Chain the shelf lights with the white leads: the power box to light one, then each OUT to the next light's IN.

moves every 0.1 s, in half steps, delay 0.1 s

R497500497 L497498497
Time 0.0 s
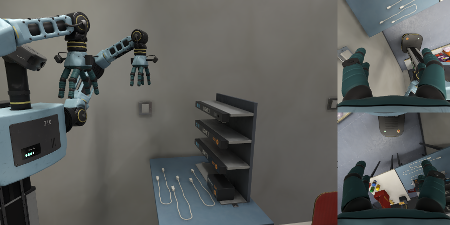C511 R423519423500600500527500596112t519434631i519566631m481566631r481434631e384493363 L462515511500600500473500404112t519566631i519434631m481434631r481566631e397497524

R497494497 L497494499
R497480497e501482502 L497480499e502482499
R497462499e501464502 L497462497e502464499
R496444500e502448504 L495444498e501448497
R496434500e502444506 L495432498e504442494
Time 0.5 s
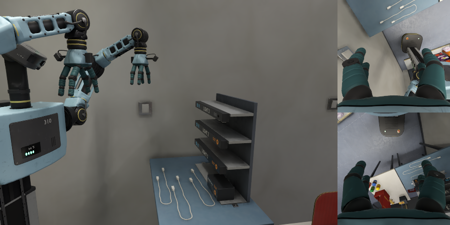C511 R423516423500600500527500596112t519434631i519566631m481566631r481434631e384488363 L463511511500600500473500404112t519566631i519434631m481434631r481566631e397493524

R495436498e502444504 L495434498e505442496
R497440497e501444502 L497440499e504444498
R497446497e502444499 L497446499e501446502
R497456499e500446496 L497456499e496448506
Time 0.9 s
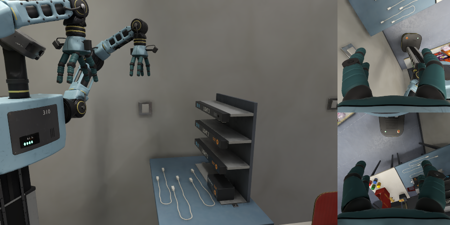C511 R423505423500600500527500596112t519434631i519566631m481566631r481434631e384479364 L462501511500600500473500404112t519566631i519434631m481434631r481566631e397483524

Re500462496 Le496464506
L497486497
R497496497
hold
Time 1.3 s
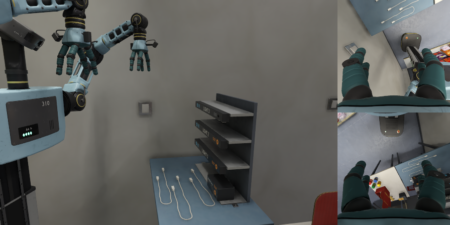C511 R423501423500600500527500596112t519434631i519566631m481566631r481434631e384474363 L462497511500600500473500404112t519566631i519434631m481434631r481566631e397479524

hold
hold
hold
B502496500
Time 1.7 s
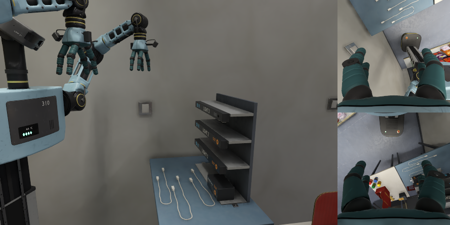C511 R423501423500600500527500596112t519434631i519566631m481566631r481434631e384474363 L463497511500600500473500404112t519566631i519434631m481434631r481566631e397479524

B507485500
B513471500
B517460500
B519457500
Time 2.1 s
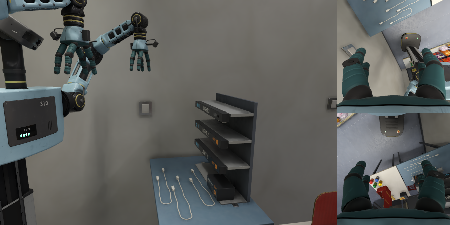C511 R424501413500600499527501596112t519434631i519566631m481566631r481434631e386474350 L464497501500600499473499404112t519566631i519434631m481434631r481566631e398478512

B517461501
B512473501
B505488500
hold
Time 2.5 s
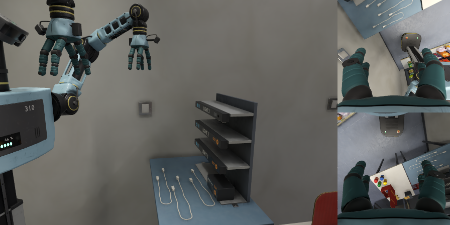C511 R427501394500600501527499596112t519434631i519566631m481566631r481434631e388474338 L466496482500600501473501404112t519566631i519434631m481434631r481566631e400479499

hold
hold
hold
hold
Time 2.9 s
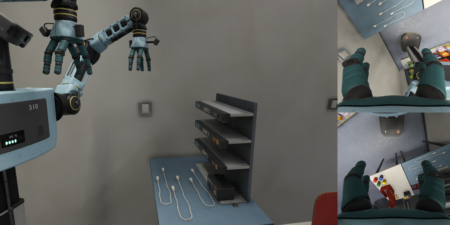C511 R426501400500600499527501596112t519434631i519566631m481566631r481434631e388474338 L465497488500600499473499404112t519566631i519434631m481434631r481566631e400479500

L498496486
hold
hold
hold
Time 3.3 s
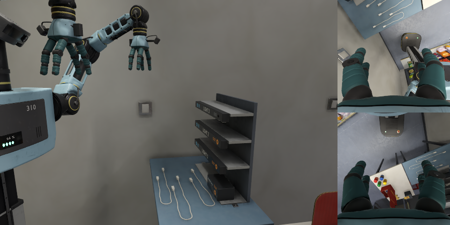C511 R426501398500600500527500596112t519434631i519566631m481566631r481434631e388474338 L466497486500600500473500404112t519566631i519434631m481434631r481566631e400479500

hold
hold
hold
hold
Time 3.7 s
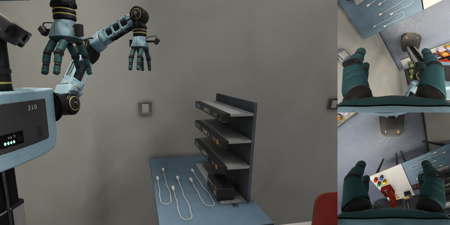C511 R426501398500600500527500596112t519434631i519566631m481566631r481434631e388474338 L466497486500600500473500404112t519566631i519434631m481434631r481566631e400479500

L497502497493500499500
L500508494482502494500e491508515
L504512483467502488500e483516527
L507514469452502483500e476524536
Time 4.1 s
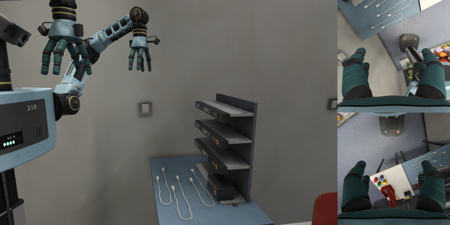C511 R426501399500600500527500596112t519434631i519566631m481566631r481434631e388474339 L466498485502600492472493404112t519566631i519434631m481434631r481566631e399480502

L508512451435500479500e470536549
L510502435417498476500e466548559
L512486419397496475500e463560567
L510460409377494479500e465576573
